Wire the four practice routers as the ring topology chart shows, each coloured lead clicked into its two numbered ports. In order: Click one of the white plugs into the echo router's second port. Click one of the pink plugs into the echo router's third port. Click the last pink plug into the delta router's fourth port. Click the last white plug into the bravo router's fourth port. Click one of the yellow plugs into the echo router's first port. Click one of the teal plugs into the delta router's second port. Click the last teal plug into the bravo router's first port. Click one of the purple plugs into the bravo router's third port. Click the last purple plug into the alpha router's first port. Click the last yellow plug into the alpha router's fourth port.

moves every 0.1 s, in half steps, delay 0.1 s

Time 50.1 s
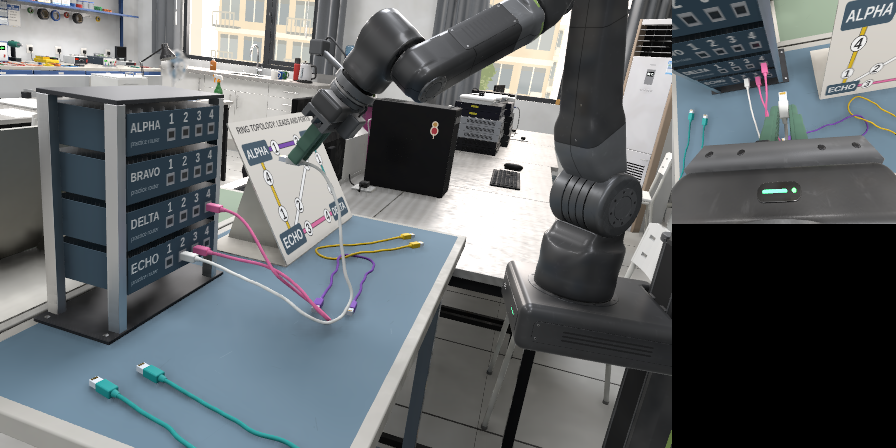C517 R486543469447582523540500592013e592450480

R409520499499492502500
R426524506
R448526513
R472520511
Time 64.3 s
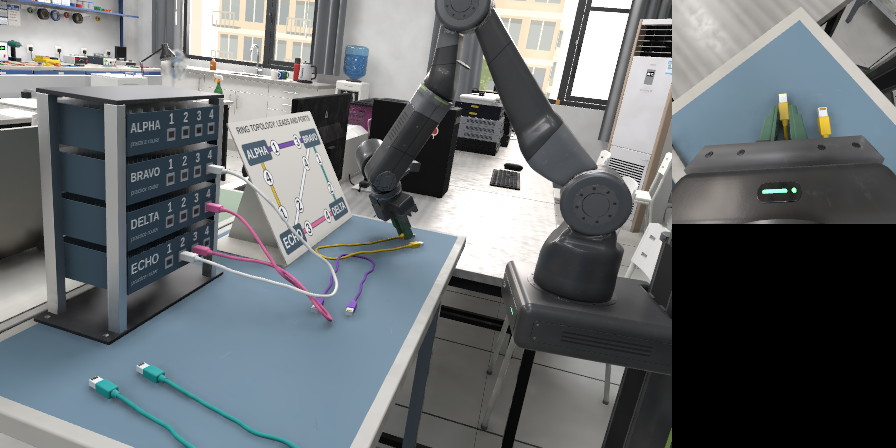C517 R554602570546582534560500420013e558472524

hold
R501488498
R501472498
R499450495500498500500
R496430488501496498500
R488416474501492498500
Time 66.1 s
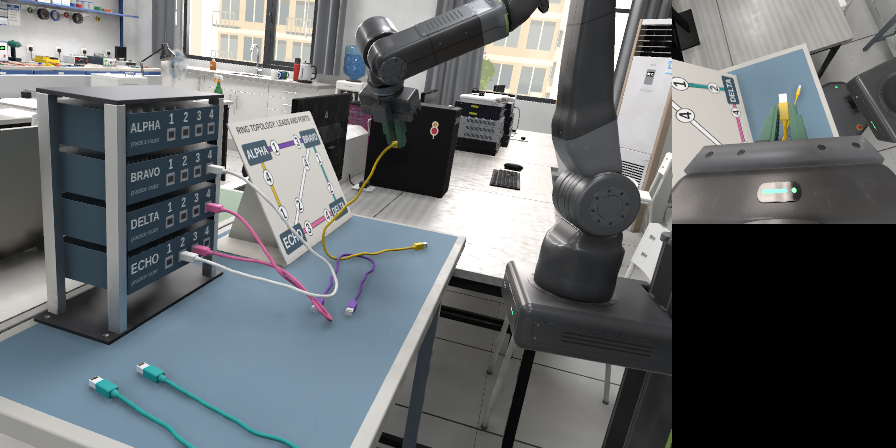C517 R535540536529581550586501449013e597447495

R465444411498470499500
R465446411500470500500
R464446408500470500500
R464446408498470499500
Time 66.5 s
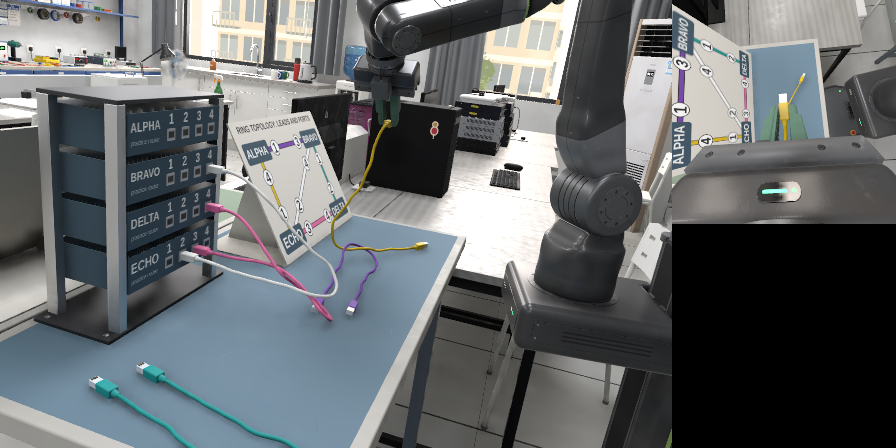C517 R528528516518581555595500469013e602446490

R463448410498470499500
R463452410500470500500
R465458407500470500500
R468478403500468500500
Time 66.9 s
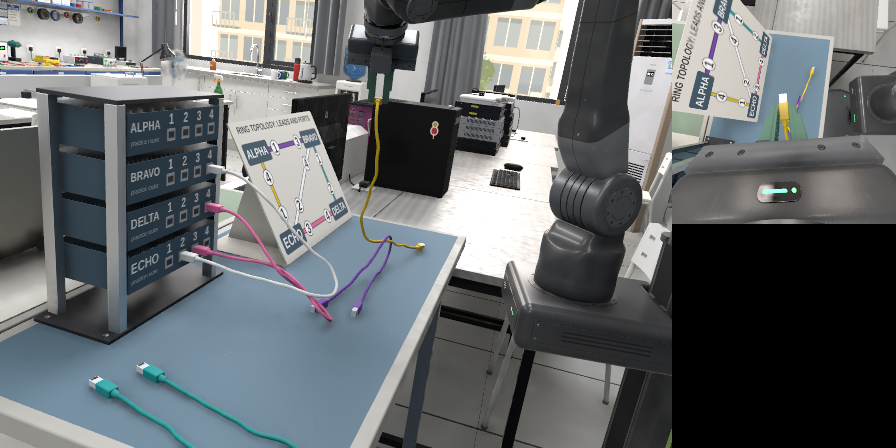C517 R519516496505581558600500491013e602446486

R467496400498466499500
R466510398497464501500
R467520396499462502500
R470524395500462500500
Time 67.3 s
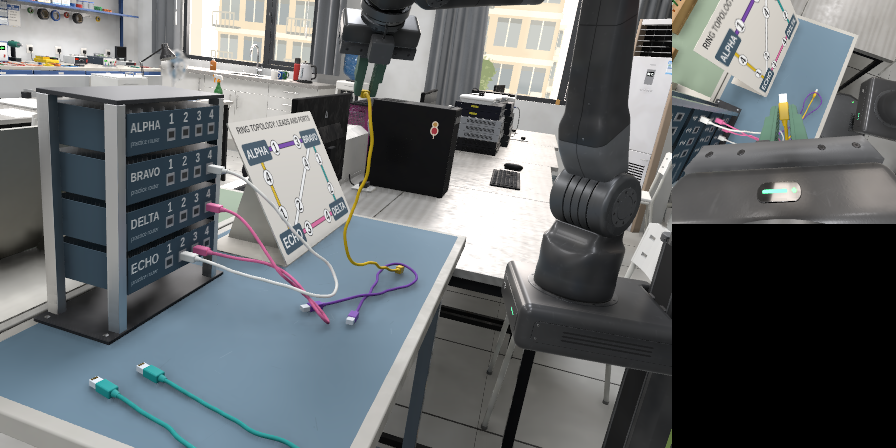C517 R512514474491582557599499517013e598448478

R470524395498462499500
R468524394497462501500
R468524394499462502500
R468524394500462500500
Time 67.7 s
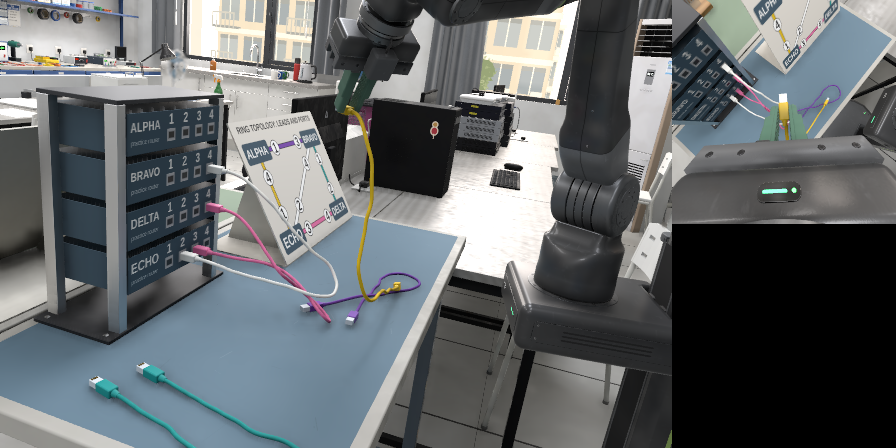C517 R505520450475582552590499544013e594452468

R468524394498462499500
R471522398497462501500
R473518406497466501500
R480514432499476502500
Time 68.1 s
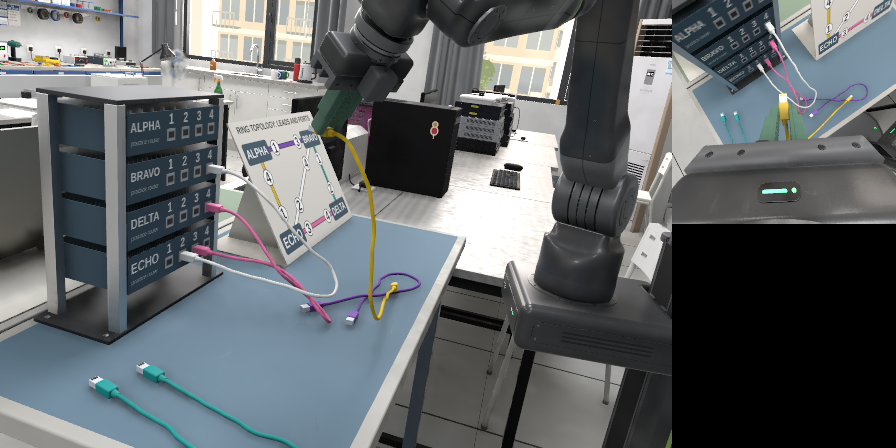C517 R498525427462582544574499567013e590457458

R487510459500484500500
R494504482
hold
R502498501
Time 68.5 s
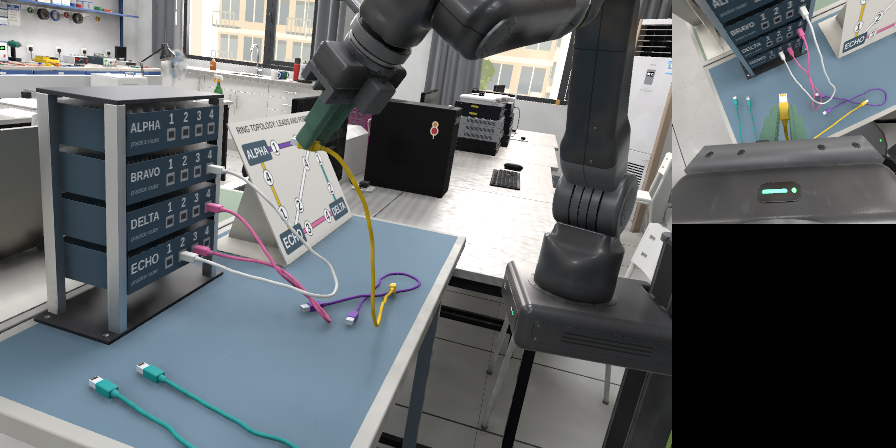C517 R494527416457582538565499576013e588460452

hold
hold
hold
R501498505
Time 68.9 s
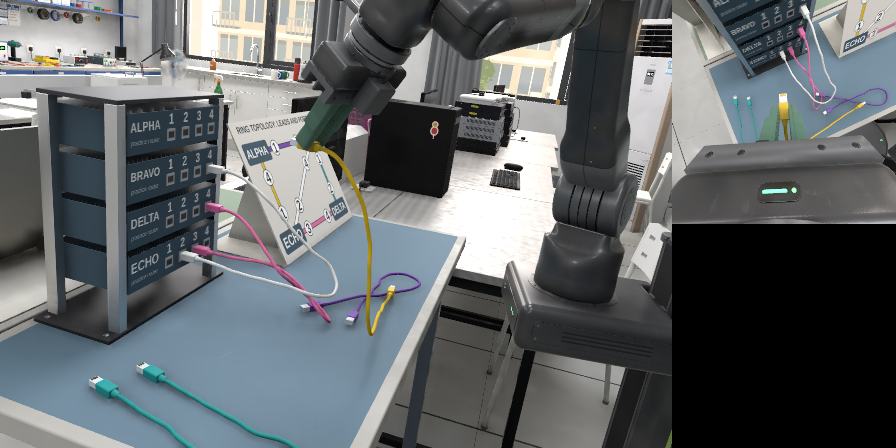C517 R495527416457582538565499576013e588460452

hold
R501498505
R502498504
hold
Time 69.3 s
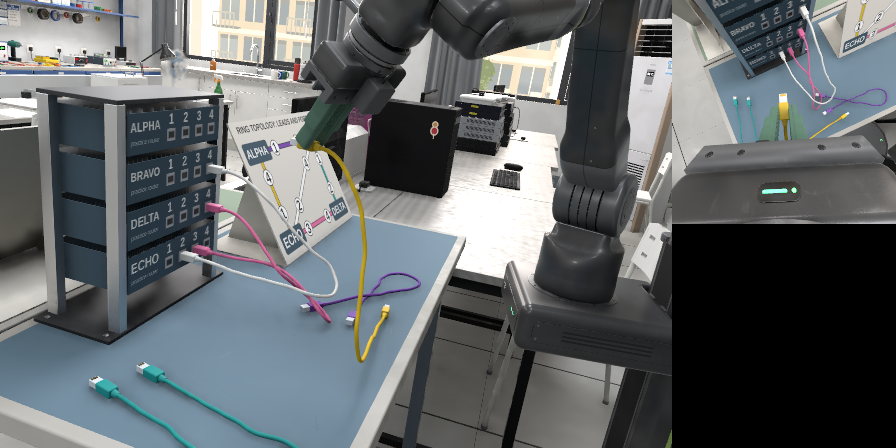C517 R494527416457582538565499576013e588460453

hold
hold
hold
R501500503499498502500
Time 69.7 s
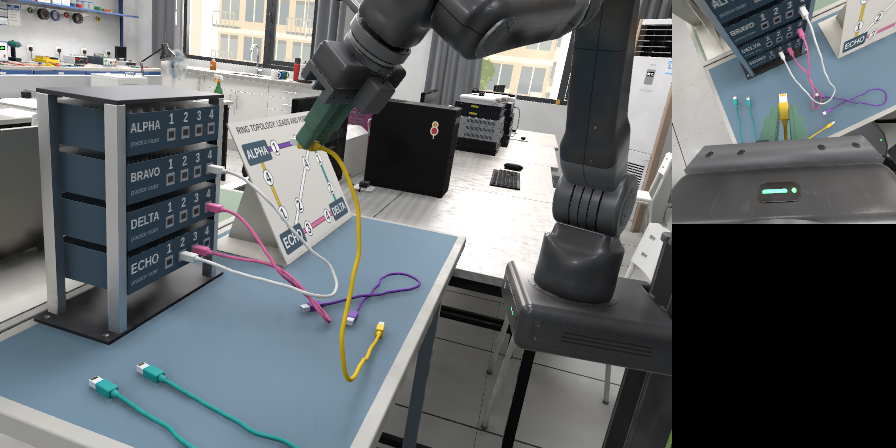C517 R494527417457582538565499576013e588460453

R496510507499496502500
R488522516498492499500
R474542527498484499500
R465558535500478500500
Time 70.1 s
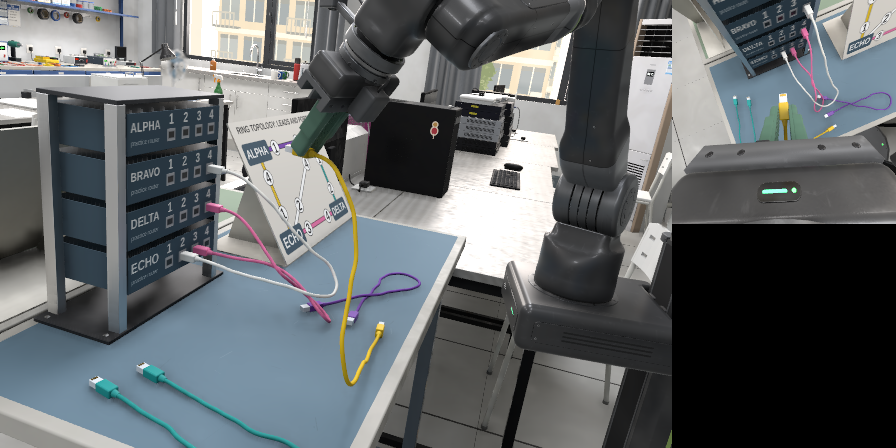C517 R492531419455582535561500579013e588460454

R456570541499474502500
R452576544499472502500
R451578545497472501500
R450578544498476499500
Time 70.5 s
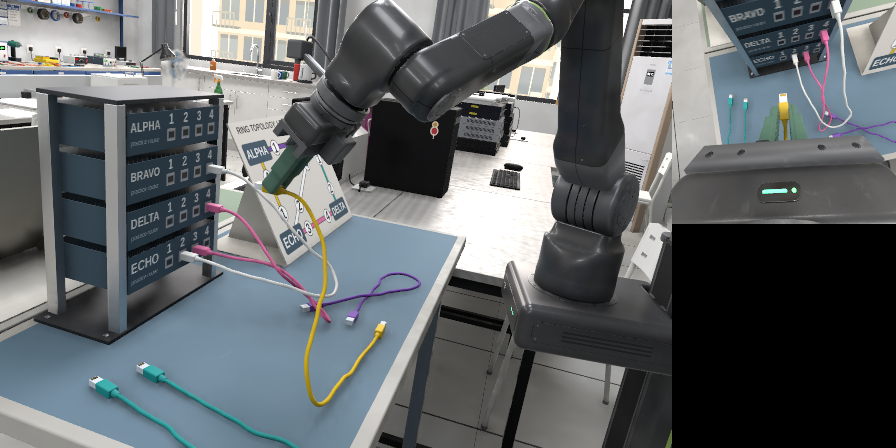C517 R482547427449582526545500589013e583460457

R447576541500484500500
R446578540499490502500
R442578537
R440576536
